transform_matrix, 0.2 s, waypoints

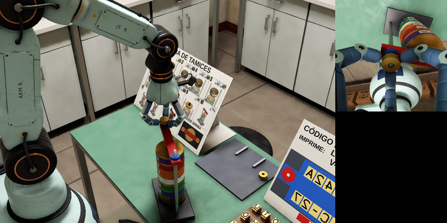R 360 -69 258, 0 -1 -100, -69 -72 0, 31, tips 0 -24 132, 20 12 133, -21 11 132. Base. Camera -131 -763 922, 47 65 -59, 79 -61 -4
matrix: 0.723 -0.691 0.004 0.360 -0.691 -0.723 -0.009 -0.069 0.009 0.003 -1.000 0.258; gripper: 0.031; thumb: 0.000 -0.024 0.132; index: 0.020 0.012 0.133; middle: -0.021 0.011 0.132
base: 0.000 0.000 0.000

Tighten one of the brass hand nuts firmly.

matrix: 0.953 -0.302 0.000 0.360 -0.302 -0.953 -0.007 -0.069 0.002 0.007 -1.000 0.258; gripper: 0.033; index: 0.021 0.012 0.133
